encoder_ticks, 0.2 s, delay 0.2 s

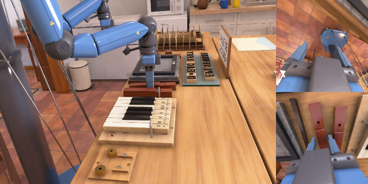R joints -19 4 94 0 -98 34, 438 -89 916, 0 0 -100, -25 -97 0, 42. L joints 21 -17 131 0 -114 -21, 300 300 1010, 0 0 -100, 0 -100 0, 94. Torso joints 830. Base. Camera 267 -950 1294, 12 89 -43, 98 -17 -9
1827,2092,3113,2049,937,2432,42,2288,1857,3540,2050,748,1807,94,830,0,0,2048

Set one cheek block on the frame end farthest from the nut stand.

1827,2091,3111,2049,940,2432,21,2288,1857,3540,2050,748,1807,94,830,0,0,2048
